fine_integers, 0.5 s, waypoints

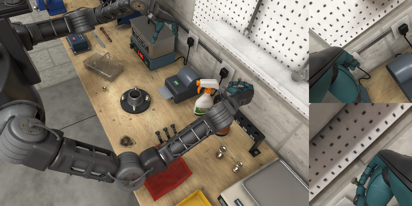R 799 -296 232, 52 82 -23, 84 -54 0, 0, tips 18 36 106, 19 53 108, 6 45 63, -10 38 59. L 656 42 280, 0 0 -100, -100 0 0, 96, tips 15 12 123, 21 -106 124, 4 -106 125, -13 -107 122. Base. Camera 205 -674 865, 31 55 -78, 88 -48 1
79862,-29645,23218,-18228,-9994,-14442,0,1770,3604,10560,1899,5298,10783,643,4481,6254,-1009,3774,5863,65634,4236,28035,22214,-22211,-3,9600,1502,1197,12309,2111,-10564,12424,396,-10618,12530,-1256,-10691,12154,0,0,0

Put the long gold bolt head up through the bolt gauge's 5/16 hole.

79839,-29637,22006,-18216,-9986,-14447,0,1889,4320,10235,2033,4564,10338,640,4486,6250,-1011,3839,5826,65644,4238,28045,22215,-22210,-3,9600,1502,1196,12309,2112,-10564,12424,396,-10618,12530,-1256,-10692,12153,-2,1,0
